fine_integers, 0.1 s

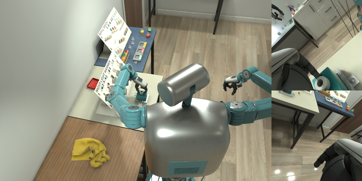R 391 -376 191, -21 -6 -98, 81 56 -20, 25, tips 15 19 124, 15 75 126, 6 43 74. L 507 203 88, -1 1 -100, 25 97 1, 19, tips 15 -23 124, 15 -69 125, 6 -45 63. Base. Camera -577 188 1419, 64 3 -77, -1 -100 -6
39052,-37641,19098,-13930,-26275,2226,2455,1465,1933,12409,1514,7466,12554,585,4308,7422,50689,20299,8768,-3939,-31083,-189,1866,1527,-2288,12443,1504,-6855,12536,640,-4452,6250,0,0,0

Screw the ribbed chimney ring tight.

39029,-37629,19115,-13932,-26279,2237,2419,1461,1944,12410,1505,7432,12550,573,4342,7381,50681,20340,8865,3385,-31194,-76,2032,1542,-2228,12446,1507,-7020,12520,639,-4403,6494,12,0,1
